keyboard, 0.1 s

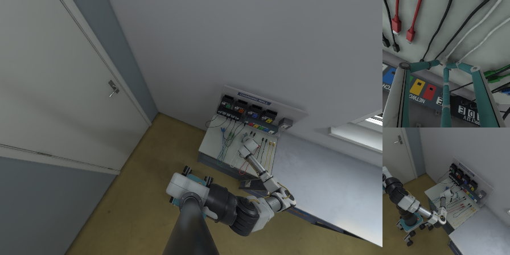R 516 1152 430, 26 82 51, -89 0 46, 14, tips 0 -26 199, 6 3 199, -6 3 199. Base. Camera 1943, 0 91 42, 100 1 0

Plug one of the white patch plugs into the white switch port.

> f5 x1
